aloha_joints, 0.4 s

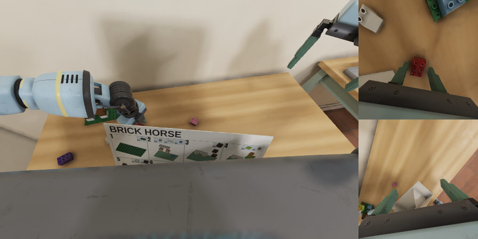R joints 134 68 -79 117 -71 110 -87, 400 -340 351, 0 0 -100, -65 -76 0, 110. L joints 114 36 -114 107 -101 66 -49, 456 165 28, 0 -1 -100, 85 -53 0, 51. Torso joints 402. Base. Head -3 60. Camera 182 -4 549, 49 -3 -87, -5 -100 0
[1.984, 0.632, -1.984, 1.864, -1.756, 1.150, -0.850, 0.46, 2.343, 1.194, -1.381, 2.051, -1.242, 1.924, -1.512, 1.00, 0.402, 0.000, 0.000, 0.000, -0.052, 1.052]

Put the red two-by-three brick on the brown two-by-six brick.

[1.971, 0.628, -1.988, 1.855, -1.766, 1.141, -0.850, 0.46, 2.343, 1.194, -1.381, 2.051, -1.242, 1.924, -1.512, 1.00, 0.402, 0.000, 0.000, 0.000, -0.052, 1.052]
